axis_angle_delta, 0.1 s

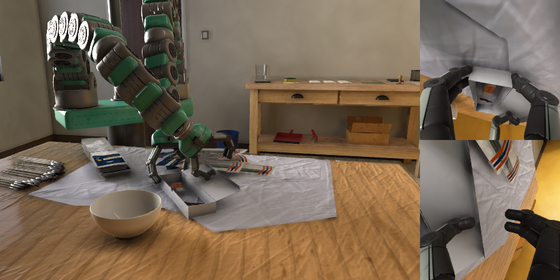R 795 0 776, 10 70 -71, 10 70 70, 46, tips 0 -32 130, 12 31 131, -12 31 131. L 669 -98 723, 41 -13 -90, 6 99 -11, 68, tips 0 45 145, 12 -38 146, -12 -41 147. Camera 1560 -514 1080, -82 51 -24, 53 85 -1

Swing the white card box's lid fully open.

right position: 0.0 0.0 0.0; rotation: 0.88 0.41 -0.23 0.1; gripper: 4.6; thumb: 0.0 0.0 0.0; index: 0.0 0.0 0.0; middle: 0.0 -0.1 0.0
left position: 0.0 0.0 0.0; rotation: 0.57 0.39 -0.73 0.1; gripper: 7.0; thumb: 0.0 0.2 0.0; index: 0.0 -0.2 0.0; middle: 0.0 -0.2 0.0
